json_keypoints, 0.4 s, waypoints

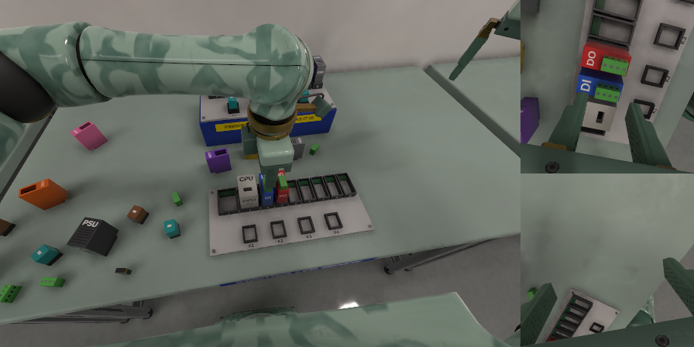R 452 -469 251, 0 0 -100, -70 -71 0, 110. L 391 -53 129, 0 1 -100, -100 -4 0, 40. Base. Head -7 55. Camera 155 -9 470, 57 -7 -82, -12 -99 0
{"right": {"points": [452.0, -469.8, 370.8, 497.7, -423.2, 250.9, 406.1, -515.4, 250.6]}, "left": {"points": [391.4, -54.2, 249.4, 361.5, -53.9, 129.4, 421.3, -51.6, 129.4]}, "base": [0.0, 0.0, 0.000], "head": [-0.121, 0.961]}

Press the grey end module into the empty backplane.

{"right": {"points": [452.1, -469.7, 370.6, 497.9, -423.2, 250.8, 406.2, -515.4, 250.5]}, "left": {"points": [391.8, -54.7, 254.7, 361.6, -54.3, 134.8, 421.4, -52.0, 134.6]}, "base": [0.2, -0.2, 0.000]}
